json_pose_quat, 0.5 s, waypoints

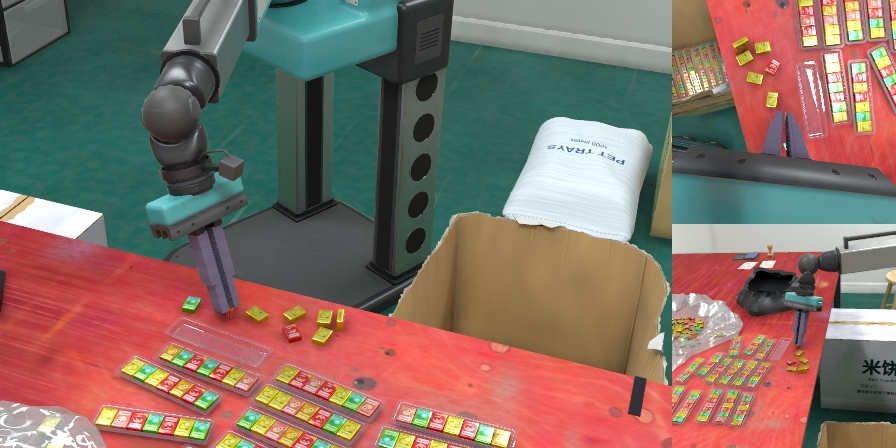R 583 566 26, -3 33 -94, 100 7 0, 8. Camera 1185 1453 833, -57 -62 -54, -75 66 2
{"arm": {"position": [0.583, 0.566, 0.026], "rotation": [0.122, -0.672, -0.722, -0.112], "gripper": 0.008}}

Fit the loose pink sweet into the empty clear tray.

{"arm": {"position": [0.576, 0.565, 0.026], "rotation": [0.018, -0.645, -0.730, -0.224]}}
